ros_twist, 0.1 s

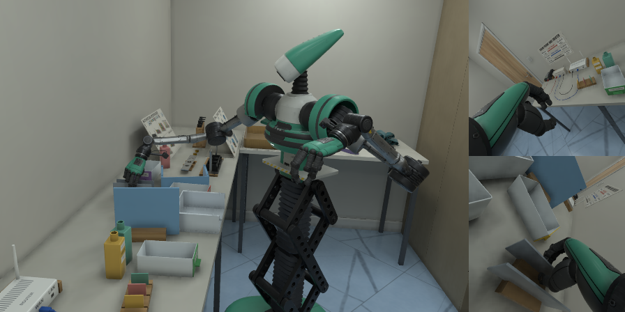R 540 -477 62, 26 -14 -96, 58 81 4, 22, tips 15 28 124, 24 66 125, 7 65 125, -10 40 66, -21 39 60. L 379 427 373, 34 -2 -94, -94 9 -34, 26, tips 15 -26 125, 23 -67 125, 7 -67 125, -10 -41 66, -22 -39 59. Base. Camera 1077 1111 719, -54 -79 -29, -83 56 4

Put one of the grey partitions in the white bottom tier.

right_twist: {linear: {x: 0.000, y: 0.000, z: 0.000}, angular: {x: 0.00, y: 0.00, z: 0.00}}
right_gripper: {position: 0.017}
right_thumb: {thumb_x: -0.001, thumb_y: 0.021, thumb_z: 0.000}
right_index: {index_x: 0.000, index_y: -0.020, index_z: 0.000}
right_middle: {middle_x: 0.000, middle_y: -0.025, middle_z: 0.000}
right_ring: {ring_x: 0.000, ring_y: 0.000, ring_z: 0.000}
right_little: {little_x: 0.000, little_y: 0.000, little_z: 0.000}
left_twist: {linear: {x: 0.000, y: 0.000, z: 0.000}, angular: {x: 0.00, y: 0.00, z: 0.00}}
left_gripper: {position: 0.026}
left_thumb: {thumb_x: 0.000, thumb_y: 0.000, thumb_z: 0.000}
left_index: {index_x: 0.000, index_y: 0.000, index_z: 0.000}
left_middle: {middle_x: 0.000, middle_y: 0.000, middle_z: 0.000}
left_ring: {ring_x: 0.000, ring_y: 0.000, ring_z: 0.000}
left_little: {little_x: 0.000, little_y: 0.000, little_z: 0.000}
cmd_vel: {linear: {x: 0.000, y: 0.000}, angular: {z: 0.00}}
